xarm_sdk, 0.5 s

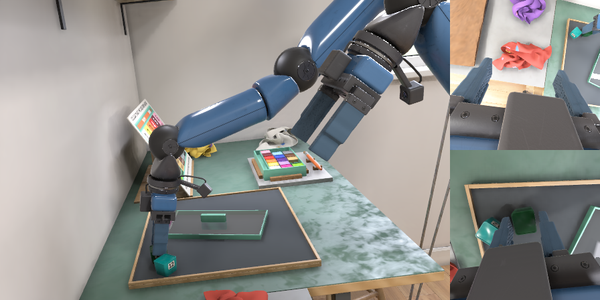R 703 -200 45, 21 -1 -98, -6 -100 0, 41. L 495 131 313, 63 -13 -77, -20 -98 0, 94. Camera 750 650 457, -24 -94 -25, -96 27 -10
right.set_servo_cartesian([703.1, -199.5, 45.4, 180.0, -12.1, -3.6])
right.set_gripper_position(370)
left.set_servo_cartesian([495.1, 131.5, 313.0, -180.0, -40.0, -11.5])
left.set_gripper_position(850)

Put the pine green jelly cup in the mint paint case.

right.set_servo_cartesian([703.3, -199.5, 46.1, 180.0, -12.1, -3.6])
right.set_gripper_position(244)
left.set_servo_cartesian([494.9, 131.3, 313.1, -180.0, -40.0, -11.5])
